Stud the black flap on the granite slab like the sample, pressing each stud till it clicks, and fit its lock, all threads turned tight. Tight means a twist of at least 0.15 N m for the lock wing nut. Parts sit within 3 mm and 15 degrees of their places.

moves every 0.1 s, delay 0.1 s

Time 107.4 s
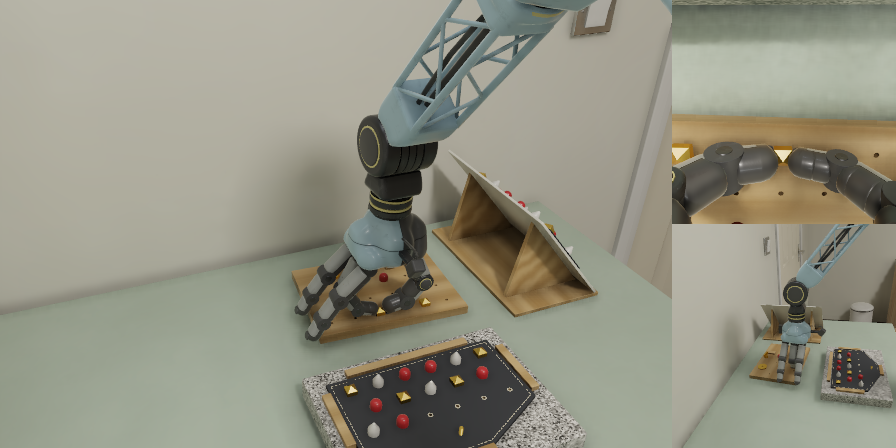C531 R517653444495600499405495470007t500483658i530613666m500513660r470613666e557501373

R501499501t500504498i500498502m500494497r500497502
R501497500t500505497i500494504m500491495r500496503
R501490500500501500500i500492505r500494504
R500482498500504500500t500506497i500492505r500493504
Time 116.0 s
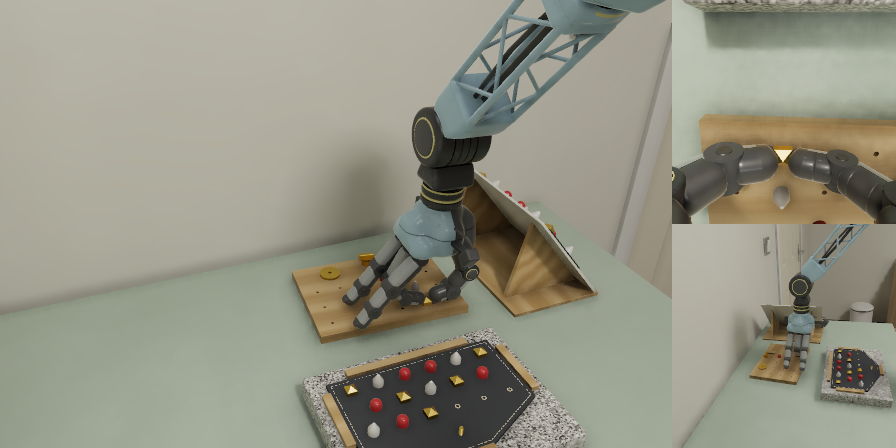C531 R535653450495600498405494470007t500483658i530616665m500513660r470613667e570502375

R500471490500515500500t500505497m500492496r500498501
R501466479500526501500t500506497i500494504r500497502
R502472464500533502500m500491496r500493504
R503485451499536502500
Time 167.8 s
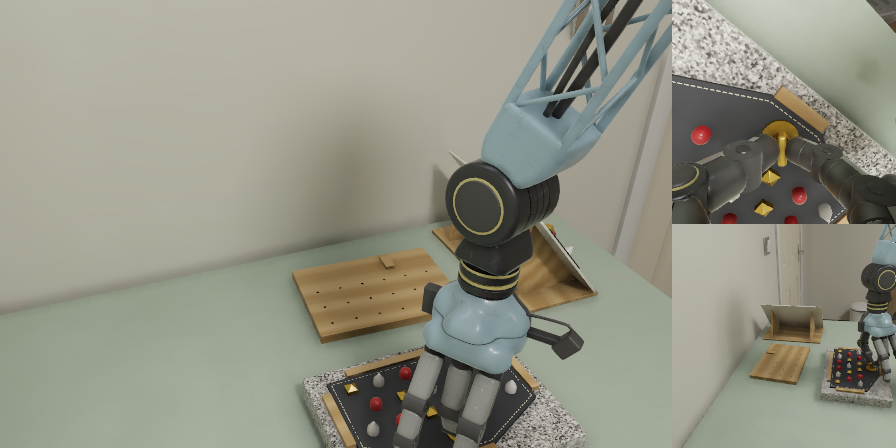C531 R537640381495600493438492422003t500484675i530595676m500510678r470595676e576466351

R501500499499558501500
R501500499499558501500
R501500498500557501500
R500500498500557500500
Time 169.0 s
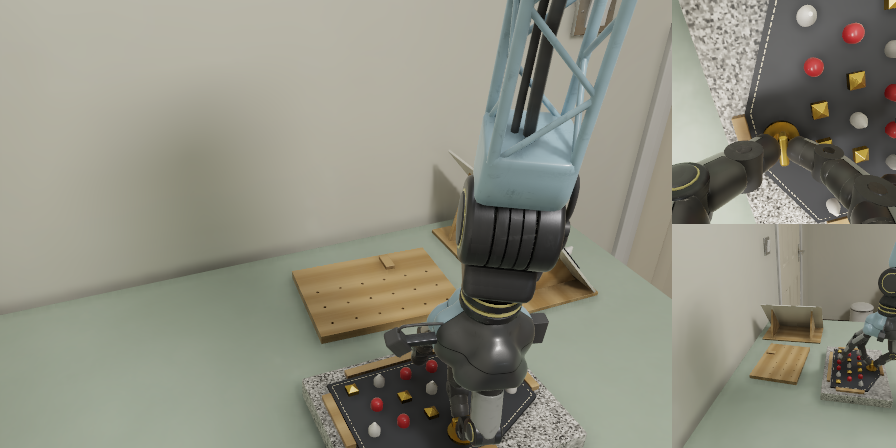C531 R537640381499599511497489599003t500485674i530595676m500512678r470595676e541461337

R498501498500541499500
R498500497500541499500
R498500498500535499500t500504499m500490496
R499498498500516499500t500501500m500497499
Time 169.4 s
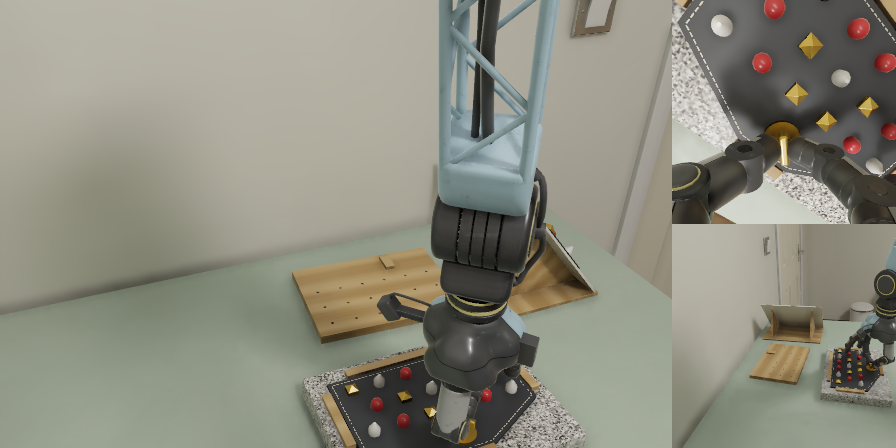C531 R537640381506599510554488583003t500486674i530595676m500512678r470595676e522465330

R500495499500494499500t500499500m500499500
R501493499500474500500m500500499
R501492499500460500500t500499499m500500499
R502492499500455500500t500498500m500501500
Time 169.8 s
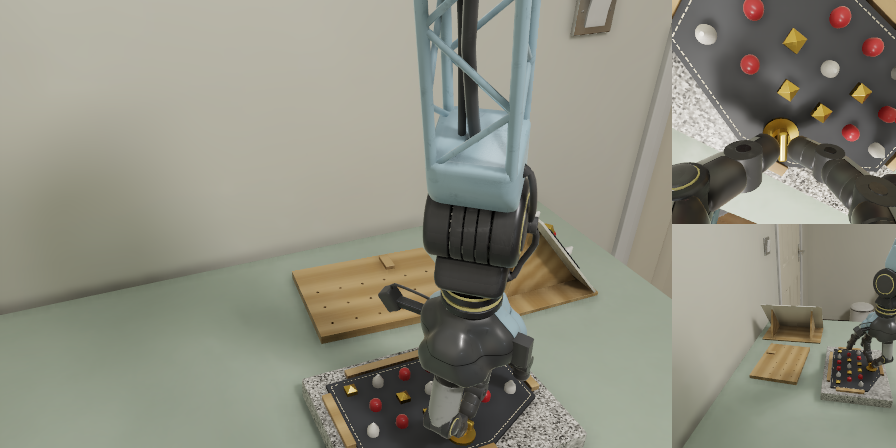C531 R536638381507599510554488584005t500485675i530595676m500513679r470595676e520464328

R502494500500456500500t500495500i500509496m500505500r500509496
R501495500500457500500t500494501i500517491m500506500r500516492
R501497500500457500500i500517490r500517491
R501498500500457500500t500498501i500516489r500516489
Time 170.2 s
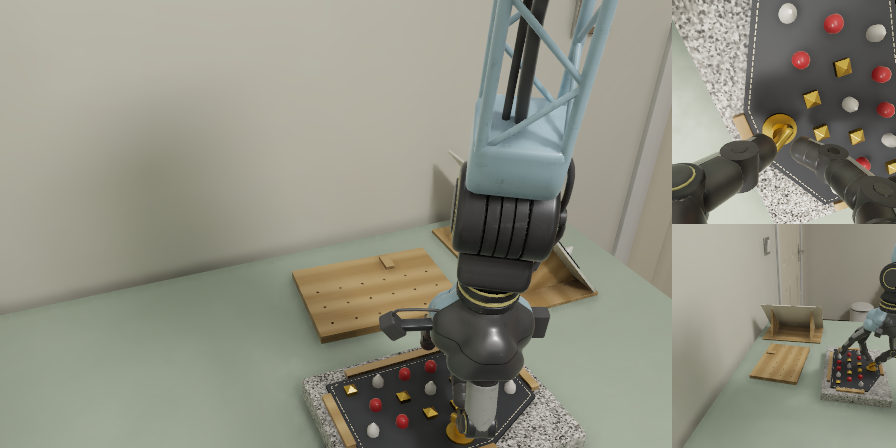C531 R537636381500599512493488599012t500481675i530603673m500516678r470602672e539458332

R502500500499456500500i500514489r500515489
R502500501499453500500i500511492r500511491
R502500501499450501500i500507494r500507494
R501500501499447501500
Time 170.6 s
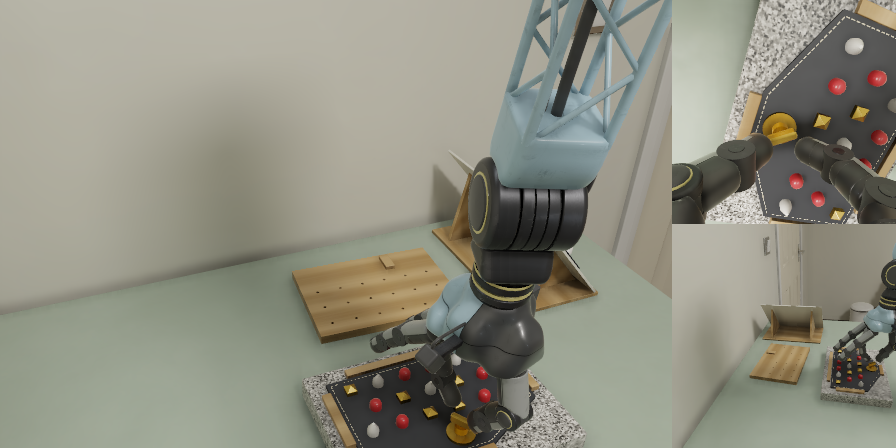C531 R537635381493599509434488574017t500479676i530621660m500519678r470622660e554457338

R501501501499444500500e537507514
R500502501500442500500i500505496
R500503502500441500500i500505496
R501505502499441500500e530515518
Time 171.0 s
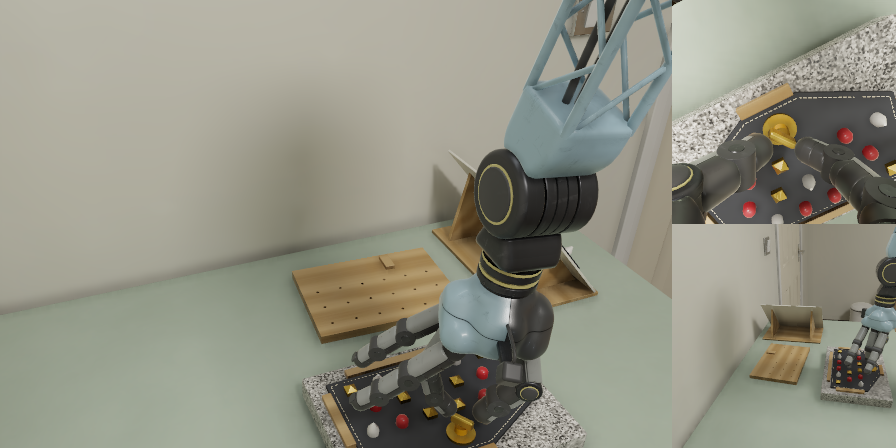C531 R537636381489599501401488502017t500479676i530620661m500519678r470624657e570460343

R500508502499441500500m500499500e525517519
R499508501500453500500t500504500m500496500e517515515
R500507501500469500500m500495500e510511511
R500504499500493500500t500505500m500495500e502505505
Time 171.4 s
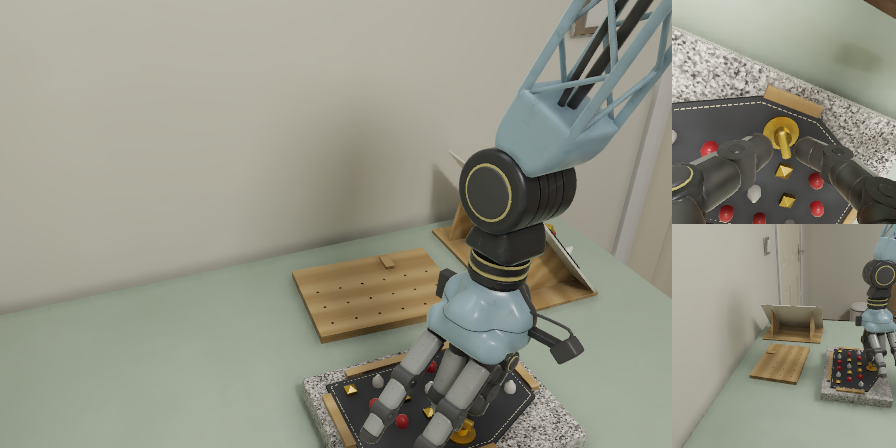C531 R537638381492599492430488430015t500479676i530624657m500518678r470624657e580466350

R500502500500515500500t500505500m500495500e495498498
R500500499500535501500t500504500m500499500
R500500499500550501500t500504500
R501500499500558500500t500501499m500496498
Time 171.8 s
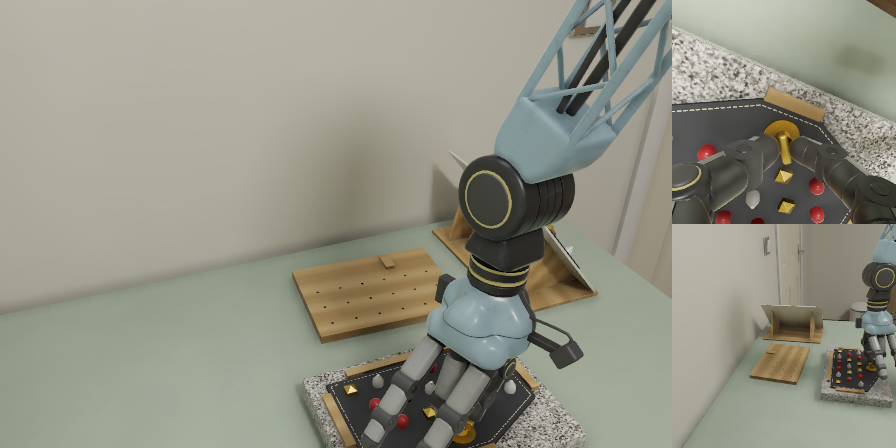C531 R537640381490599493421488440007t500485676i530625657m500514679r470624657e579466350

R500500498500560500500t500504498i500498502m500490496r500497503
R499500498500560500500t500506497i500494505m500485494r500493505
R500500499500560500500t500508497i500492507m500485494r500493506
R499500499500558500500i500492506r500492506
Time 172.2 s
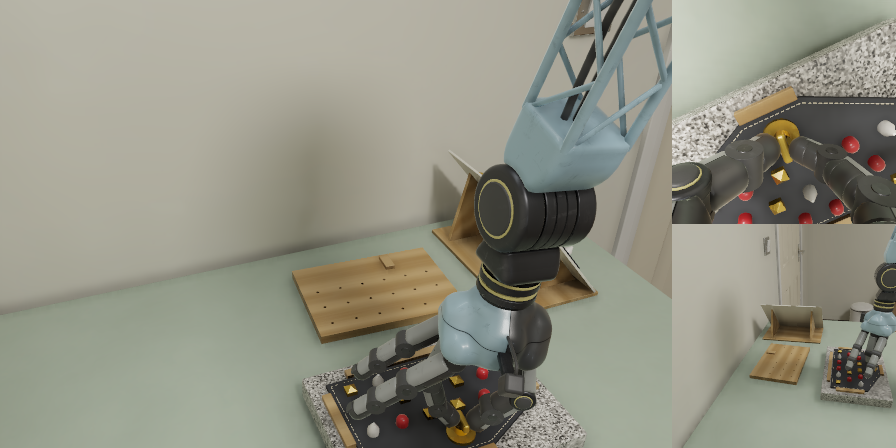C531 R537640381488599502403488521005t500485676i530623659m500514678r470622659e567462346

R499499499500557500500i500492506r500492506
R499499499500554500500t500508497i500492506r500492505
R499500499500549500500i500492505r500492505
R498500499500546499500i500492505r500492505
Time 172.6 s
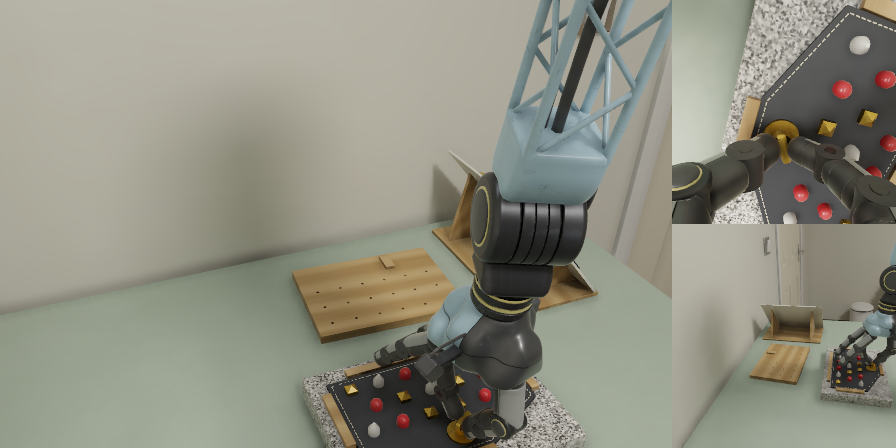C531 R537640381493599510451488586004t500485675i530613667m500513678r470612667e552460340

R499500499500543499500i500494504r500492505
R498500499500541499500i500493504r500492505e452505482
R499500500500539500500r500492504
R498500500500538500500i500497501r500492504
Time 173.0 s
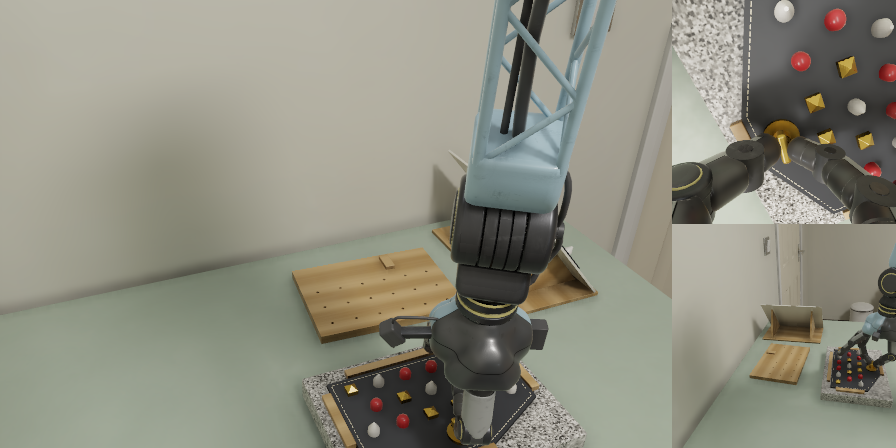C531 R537640381501599512513488599004t500486675i530604672m500513678r470603672e535462334

R498500500500538499500i500497501e449513479
R498500500500536499500
R499500500500524499500i500496502
R500500500i500496502
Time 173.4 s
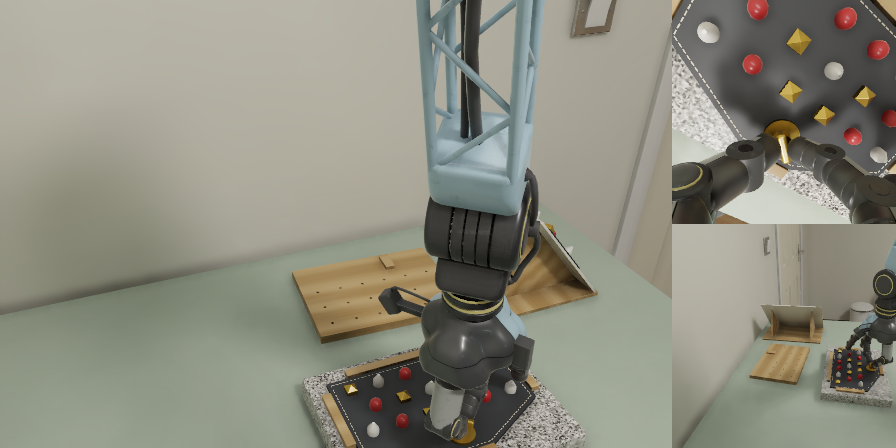C531 R536640381507599509563488577004t500486675i530599674m500513678r470595676e517466327

hold
hold
hold
R501498500500495500500t500504498m500493497
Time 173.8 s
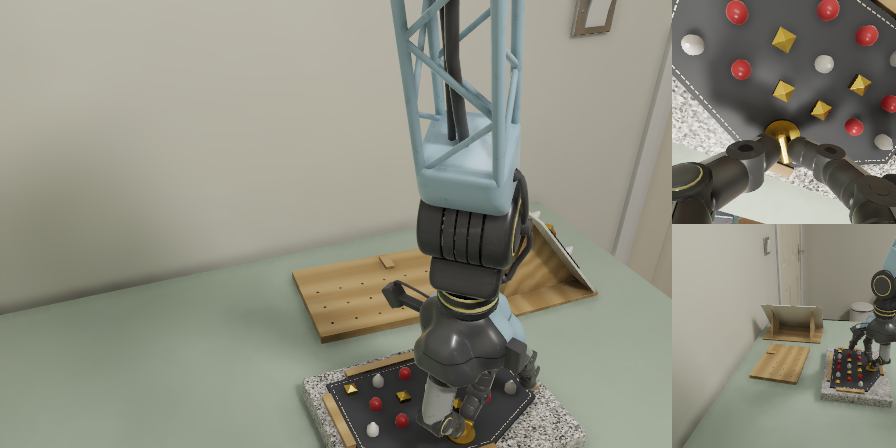C531 R536640381509599509569488572004t500486675i530596676m500513678r470595676e513467326

R502496500500488500500t500501500m500499500
R502494500500475500500t500499500i500501500m500501500
R501492500500462500500
R501492500500457500500t500499500m500501500
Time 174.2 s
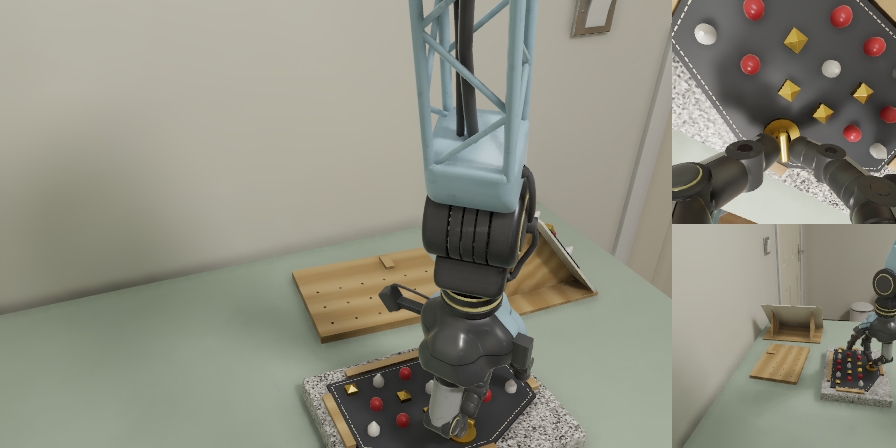C531 R537639381507599510554488583005t500485676i530596676m500514678r470595676e519465327

R502493500500457500500t500497500i500505497m500503500r500505497
R501495500500458500500t500494500i500514492m500506500r500516491
R501497500500458501500i500516490m500505500r500520488
R501499500500458501500i500516489r500519488
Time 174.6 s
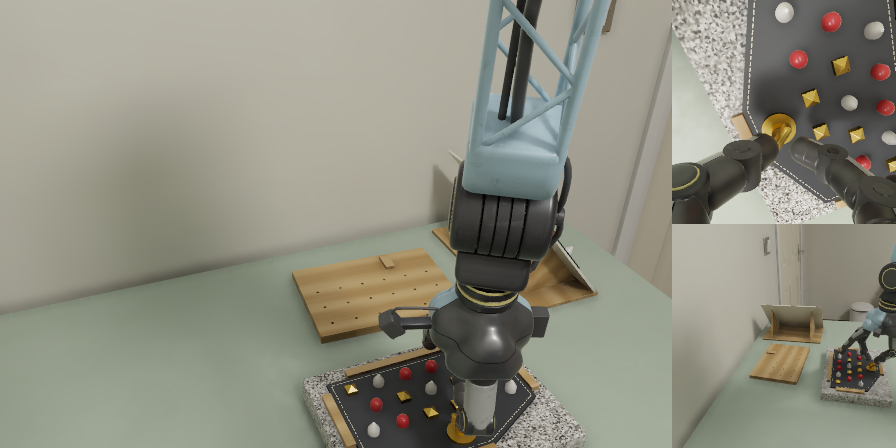C531 R537636381500599512495488599010t500482676i530602673m500516678r470600673e537459332

R502500501500457500500i500514490r500515490
R501500500499453500500i500512491
R501500500499450500500r500506495e539502514
R502500501499448501500i500503497
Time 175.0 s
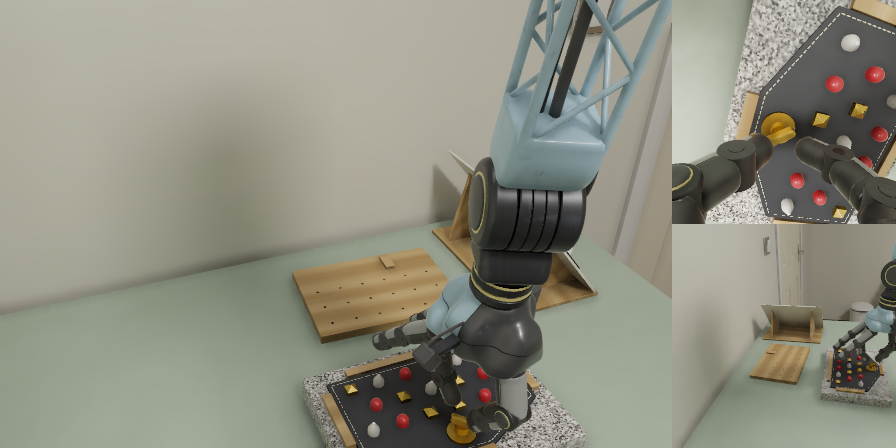C531 R537636381493599510436488576017t500479676i530621660m500519678r470622659e553457337

R501501501499446501500
R501501501500446500500i500501499
R500501501500446500500i500504496e527508512
R499501501499446500500
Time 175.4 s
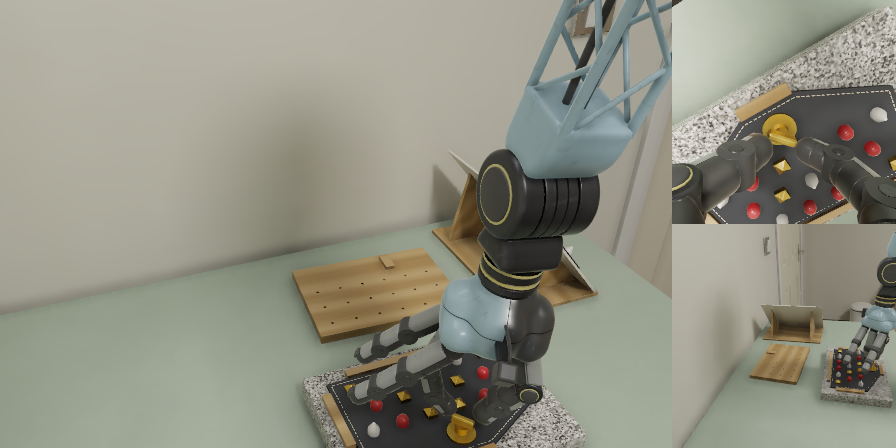C531 R537636381488599502401488509017t500479676i530621660m500519678r470624657e568460343

R500504501499446500500i500504496
R501507502500446500500
R500509501500452500500t500502500i500502498m500497500
R499508501500465500500t500504500m500495500
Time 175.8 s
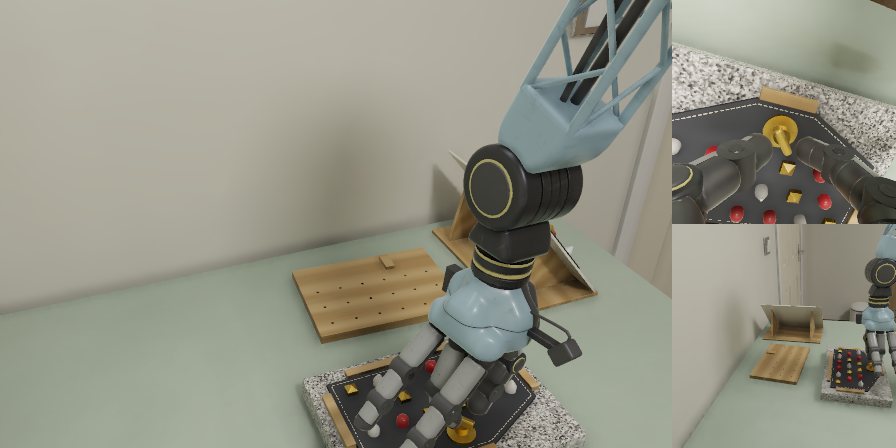C531 R537637381491599492425488435017t500479676i530622659m500519678r470624657e578464349

R499505500500484500500t500504500i500503497m500495500
R500502500500506500500t500504500m500494500
R500501499500526500500t500504501m500494500
R500500499500542500500t500504500m500500499
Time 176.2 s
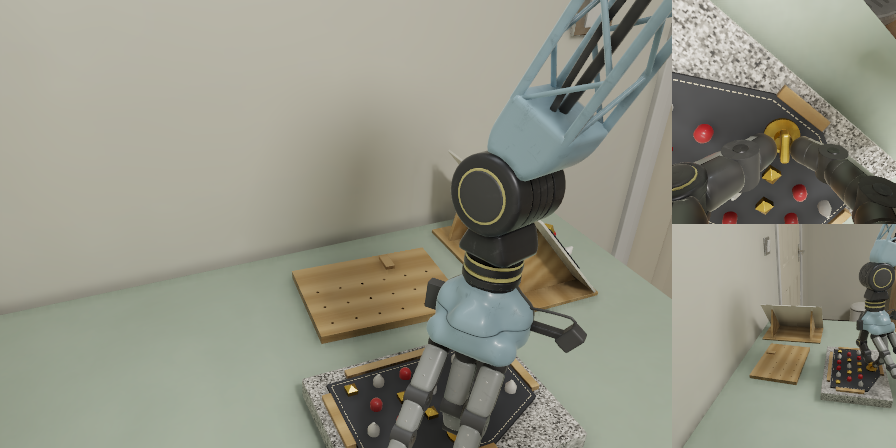C531 R537640381493599490445488417009t500482676i530621660m500515679r470624657e580468352

R501500499500552500500t500505500m500501499
R501500499500555501500t500504498i500503497m500491496r500499501
R500500499500555501500t500508496i500499500m500481493r500493506
R500499499500554500500t500513494i500496504m500474489
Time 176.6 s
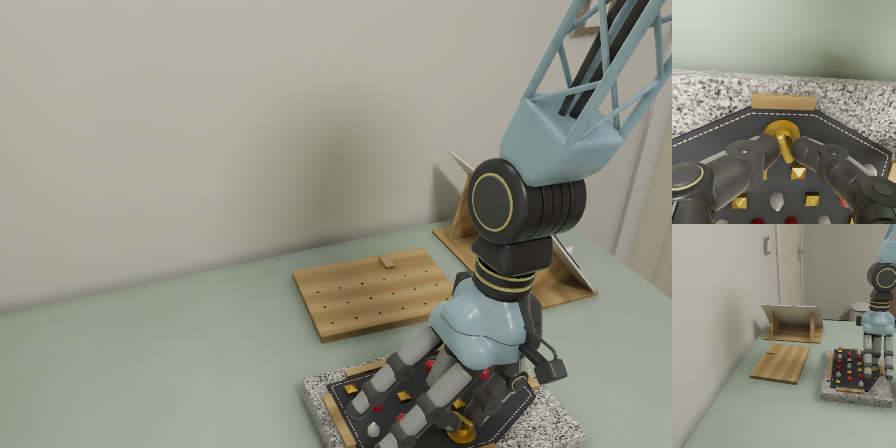C531 R537640381488599496405488472007t500485676i530621660m500515678r470624657e573464348

R500499499500554500500t500513494i500493505r500492506
R500500498500554500500i500494505m500478490r500492506
R500499498500555500500i500492505r500492506
R499499499500554500500i500492505r500492505
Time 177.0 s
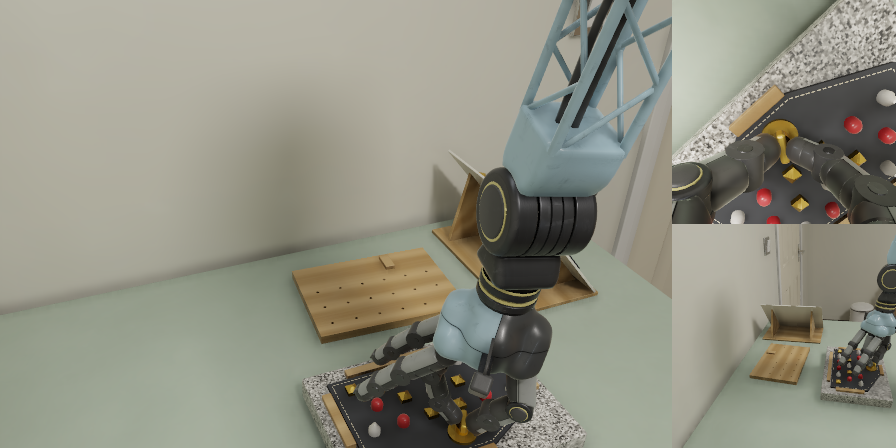C531 R537640381489599506413488548003t500485676i530613666m500511678r470615664e562461344

R499499499500552500500i500493504r500492505
R499500499500548500500i500492504r500492505
R499500499500545499500i500493504r500492505
R498500499500542499500i500493504r500492504e451504482
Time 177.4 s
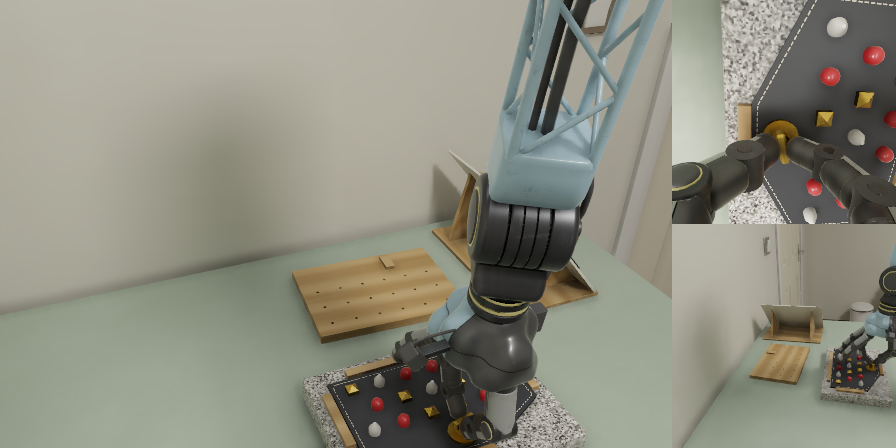C531 R537640381496599512471488595003t500485676i530604672m500511678r470606671e547460339

R498499499500539499500i500494503
R499499500500537500500
R499499500500537500500r500496502e453511480
R499500500500537500500
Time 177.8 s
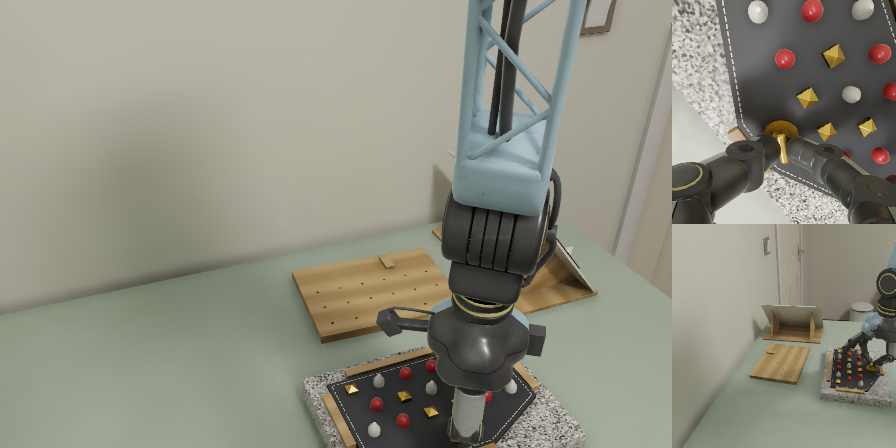C531 R537640381503599512529488595003t500485676i530596676m500511678r470598675e529463332

R498500500500534499500t500510496i500499500m500484493r500498501
R499498500500517499500t500503499m500494498r500501499
R500497500500496499500t500499500i500501500m500501500r500503499
R502495499500476500500
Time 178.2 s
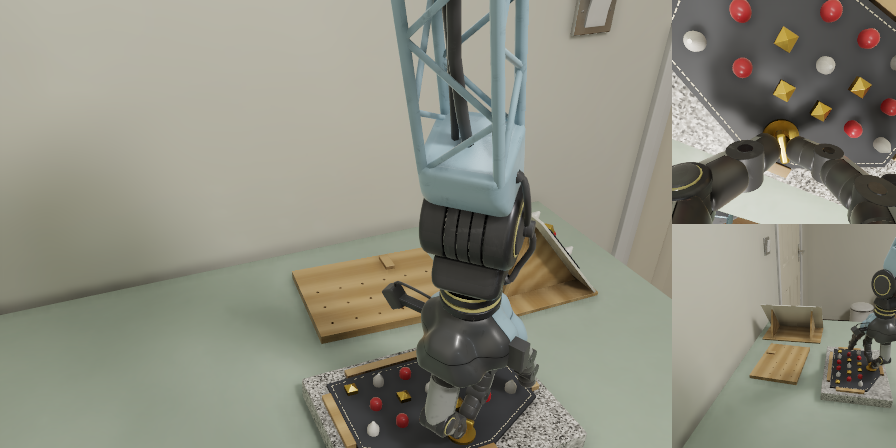C531 R536640381508599509566488574004t500485676i530595676m500512678r470595676e513467325

R502493499500463500500t500499500
R501492500500458500500m500500499
R501494500500457500500t500497500i500505497m500504500r500504497
R501496500500458500500t500494500i500515491m500507500r500514492
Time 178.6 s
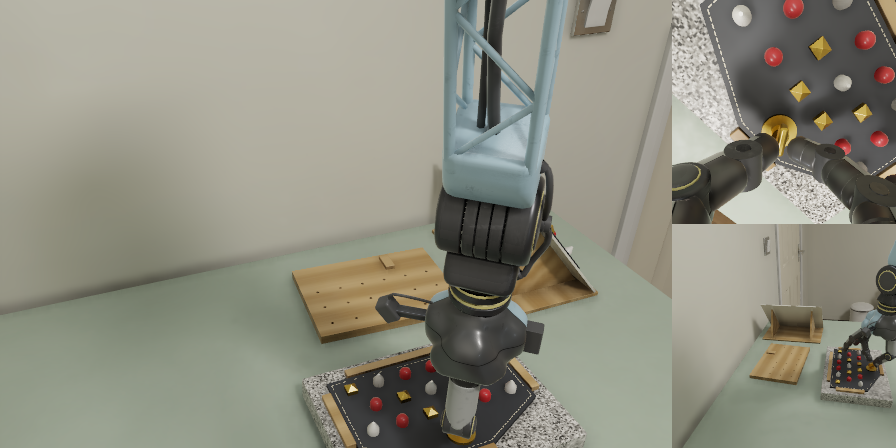C531 R537637381504599512527488595005t500484676i530597676m500512678r470598675e527461329

R502496500500459500500t500495500i500517490r500516490
R501498500500459501500t500497500i500516490r500516489
R501499501500457501500i500514489r500513490
R502500501499455500500i500510491r500511492
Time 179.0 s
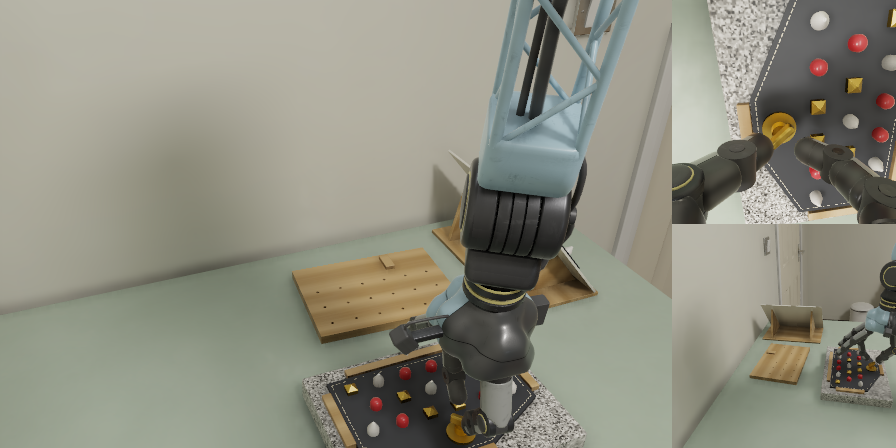C531 R537636381497599512467488594017t500479676i530613666m500519678r470613666e544458334

R501500500499450500500i500507494
R500501500500446500500i500504497
R502500502500442501500i500502498r500501499e538505515
R501501502499440500500r500501499
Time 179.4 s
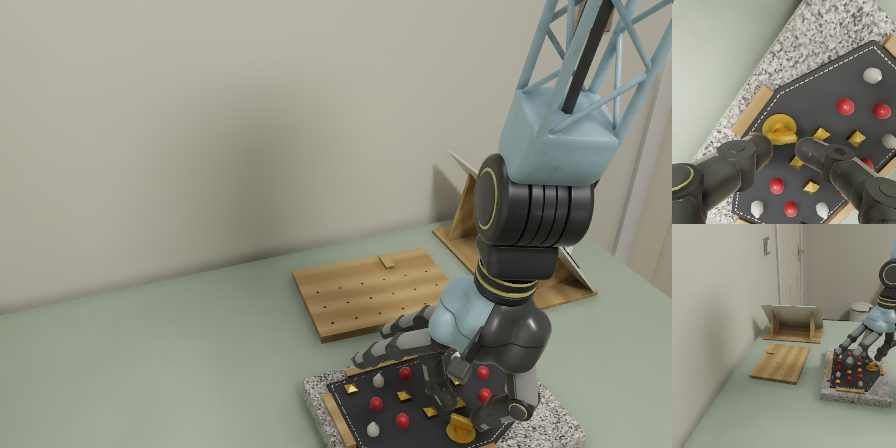C531 R537636381490599507413488548017t500479676i530624657m500519678r470624658e560458340

R500502501499438500500
R500504501499438500500
R501506501500440500500i500501500
R500508501500445500500t500503500m500498500
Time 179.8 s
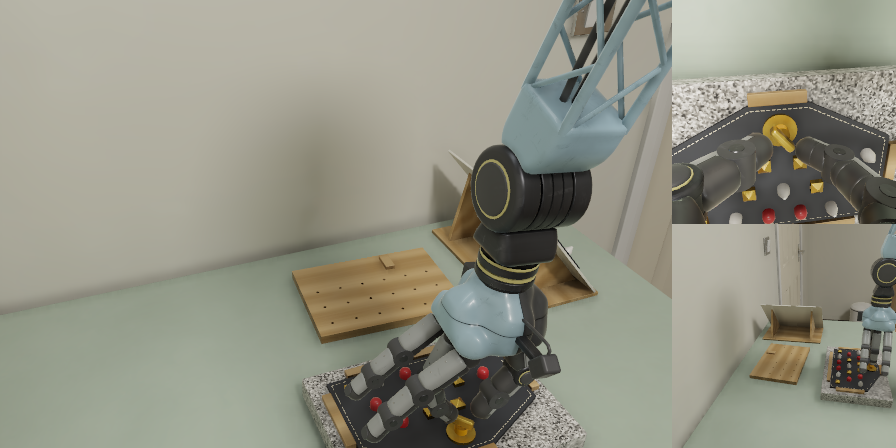C531 R537637381489599496408488463017t500479676i530624657m500519678r470625657e572462346

R499508501500460500500t500505500m500495500
R499506501500476500500t500505500
R499503500500490500500t500505500m500495500
Rt500505500m500495500
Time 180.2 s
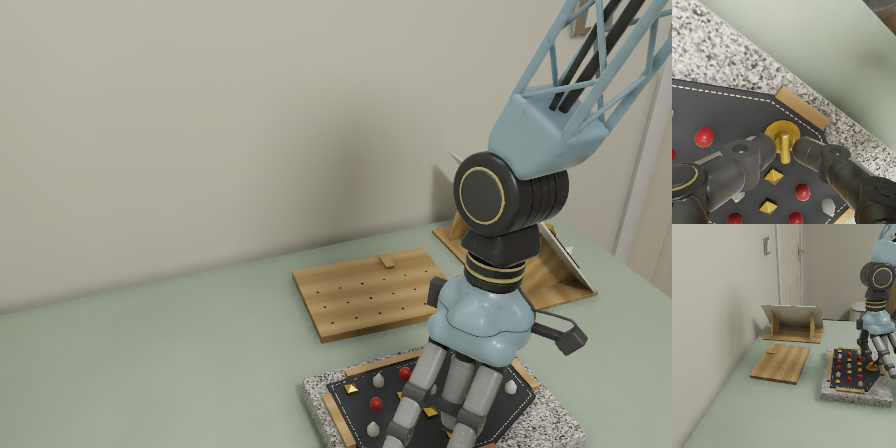C531 R537640382493599490446488417010t500482676i530625657m500516678r470625657e578467351

Rt500505500m500499500
Rt500501500m500498500
R500500500500508500500t500505498i500498502m500490496r500497502
R501500499500530500500t500510495i500494505m500482492r500493506
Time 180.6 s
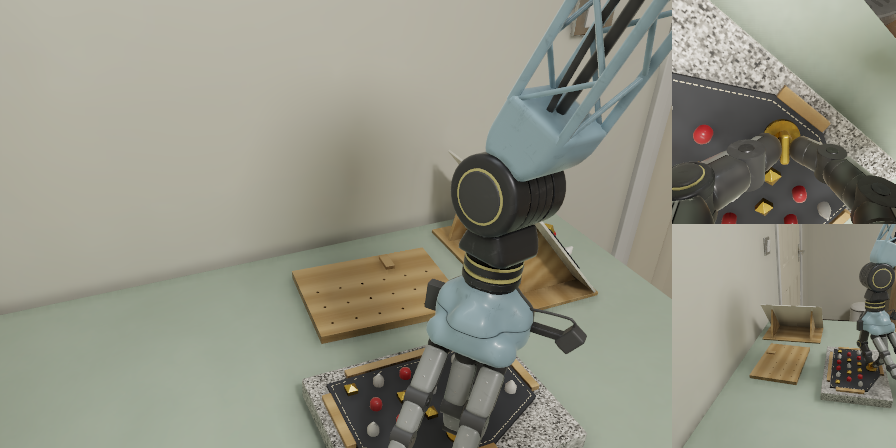C531 R537640381494599490448488416005t500486676i530625657m500514679r470625657e578467351

R501500498500551500500t500514493i500491508m500477489r500493506
R500499499500560500500i500492507r500492506
R500499499500562501500i500492506r500492506
R500499499500562501500i500492506r500492506
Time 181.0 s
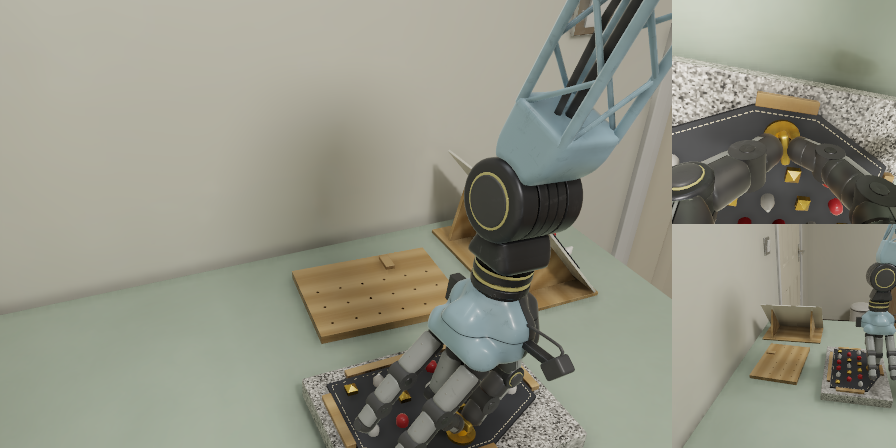C531 R537640381489599495409488461002t500487675i530617663m500512678r470617663e572464349

R500499499500561500500i500494504r500492505
R500500499500561500500i500498501r500492505
R499500499500560500500r500492505
R499499499500556500500r500492505
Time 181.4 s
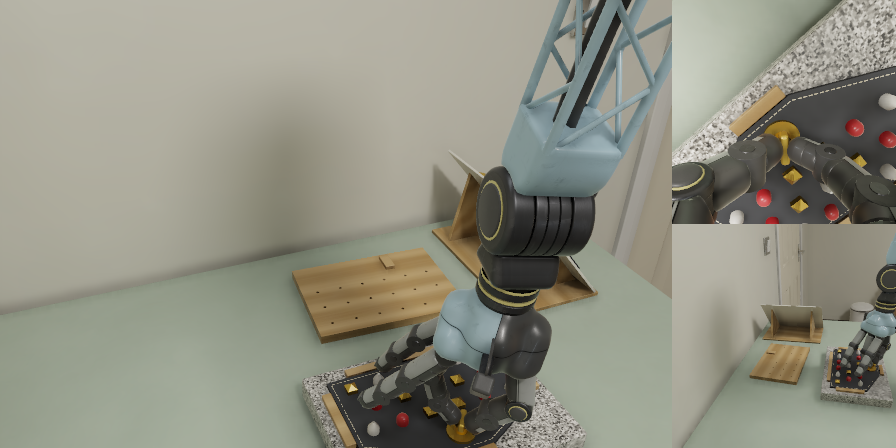C531 R537640381489599506413488548002t500487675i530606672m500512678r470607670e561461344

R499499499500552500500r500492504
R499499499500547500500
R499500499500542500500
R499500499500540499500i500505497r500497501e454504482
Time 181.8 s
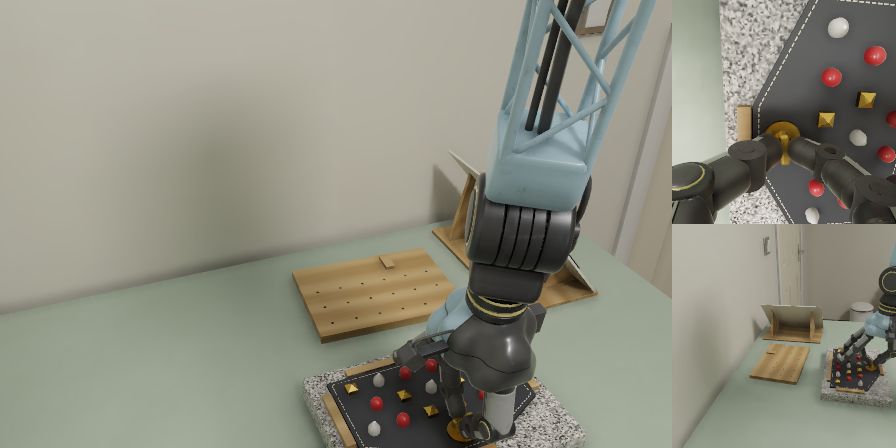C531 R537640381496599512471488595002t500487675i530603673m500512678r470598675e546461339

R499500500500538499500e451507480
R499499500500538500500
R499499500500537500500
R500499500500527499500t500507497i500499500m500487495
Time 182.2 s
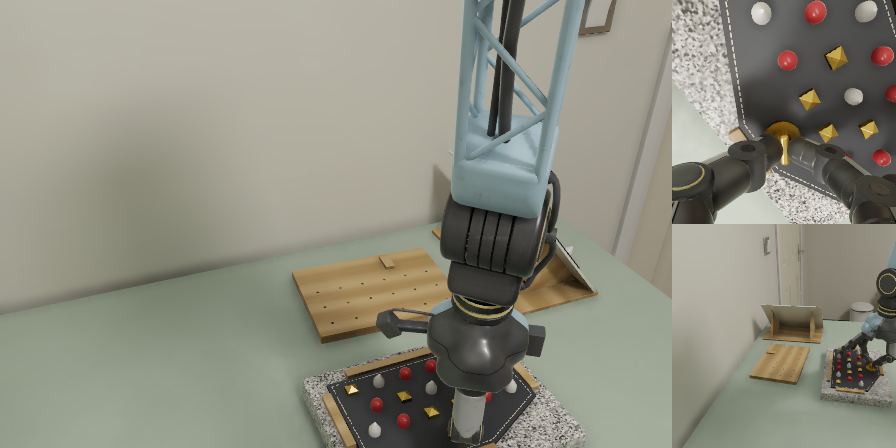C531 R537640381503599511528488595002t500487675i530607671m500512678r470595676e528463332

R500498500500509499500t500501500i500499501m500499500
R501496500501488499500t500499500m500501500
R502494500500470500500i500499501
R501492499500460500500t500499499i500499501m500500499
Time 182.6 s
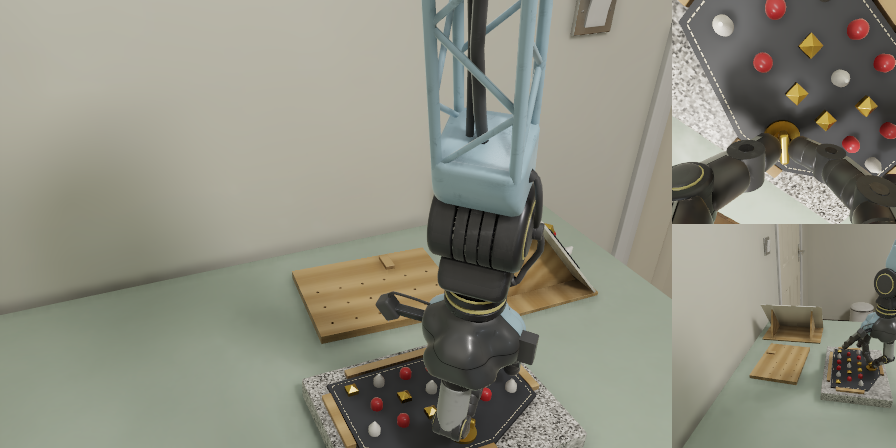C531 R537639381505599511543488589005t500486676i530607671m500514679r470595676e521464328

R501493500500457500500m500501500
R501494500500457500500t500495500i500504497m500505500r500507497
R501496500500458500500t500494500i500507495m500505500r500518490
R501497501500457500500t500495501i500514490r500520488
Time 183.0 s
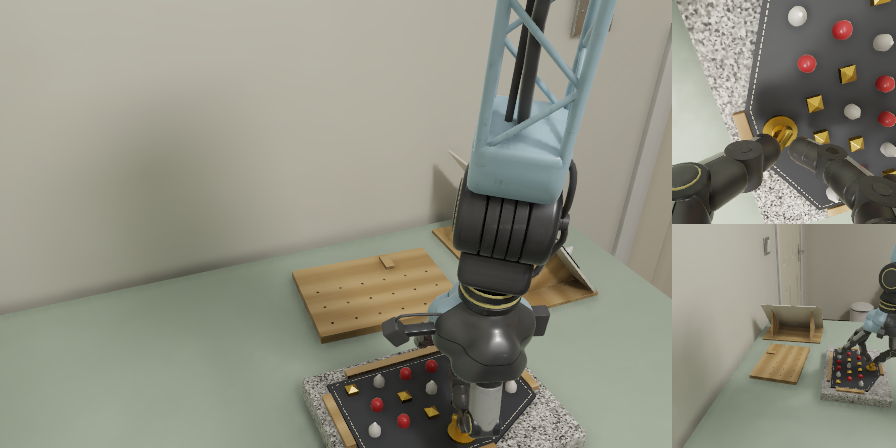C531 R537637381499599512485488598007t500484675i530605672m500515678r470596676e539459333

R501499501500455500500m500502500r500518488
R501500501499451500500t500498500i500509493r500513490
R501500501499447501500i500505496r500509493e539503515
R501500501499443501500t500499500i500505496
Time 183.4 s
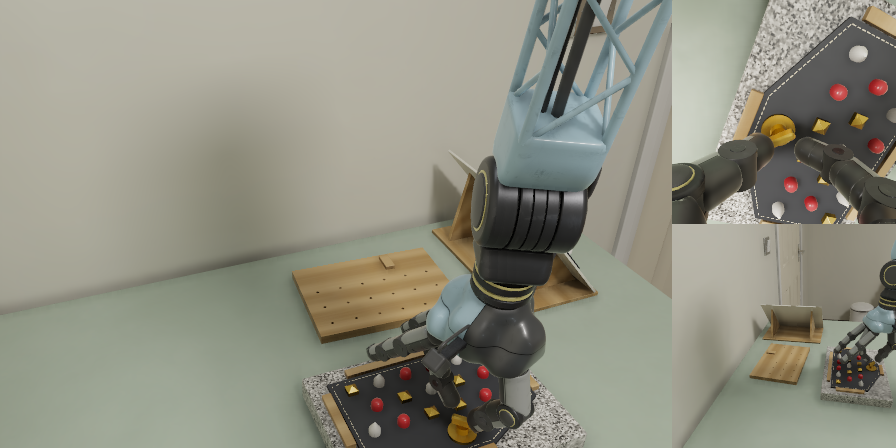C531 R537636381492599509428488568016t500480676i530617664m500519678r470619662e554458338

R501500501500441500500r500503497
R501501501500441500500i500505496
R500502501499442500500i500505496r500501499
R500504501499442500500
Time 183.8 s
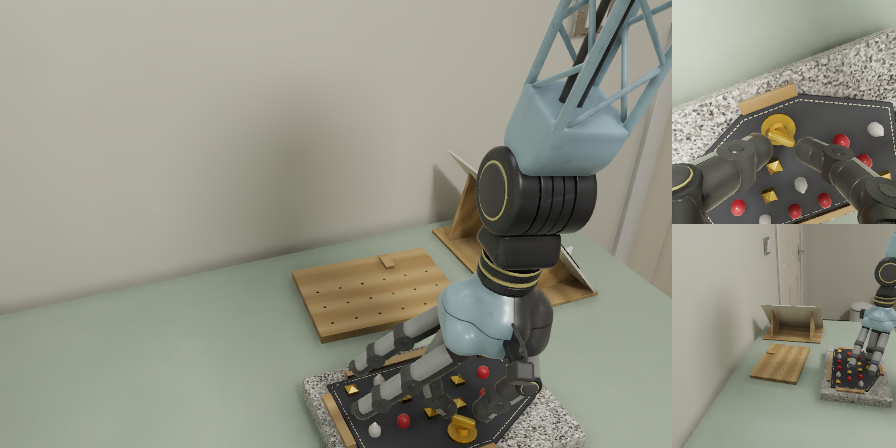C531 R537636381488599500401488491017t500479676i530621660m500519678r470624657e567460343

R500507501500443500500
R500508501500450500500t500503500m500497500
R500508500500464500500t500505500m500495500
R499505500500485500500
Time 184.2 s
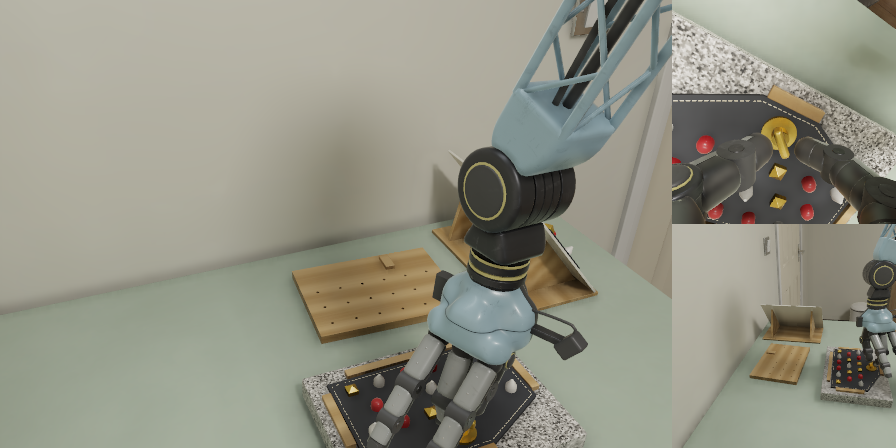C531 R537638381493599491439488422016t500479676i530624657m500518678r470625657e576466350

R500502500500509500500t500505500m500495500
R500500500500529500500t500505500m500495500
R501500499500544500500t500499500m500495500
R500500499500552501500t500502499m500496498
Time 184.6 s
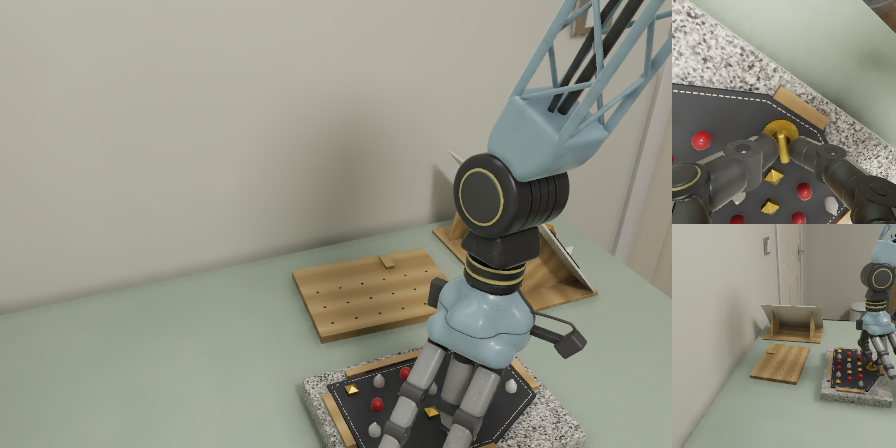C531 R537640381492599491435488425006t500484676i530625657m500513678r470625657e576466350

R500500498500555501500t500507496i500496503m500488494r500495504
R500500499500555500500t500514494i500493506m500481490r500493506
R500500499500555500500t500515494i500493506m500480490r500493506
R500500499500555500500i500492506r500492506
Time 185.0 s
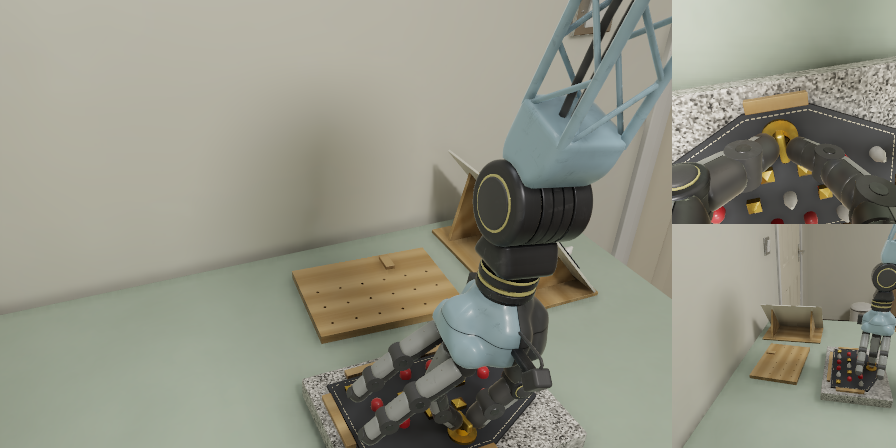C531 R537640381488599499401488492004t500484675i530621660m500512677r470621660e568463347

R500499499500554500500i500492506r500492506
R499499499500554500500t500512495i500492506r500492505
R499500499500554500500i500492505r500492505
R499500499500552500500i500492505r500492505
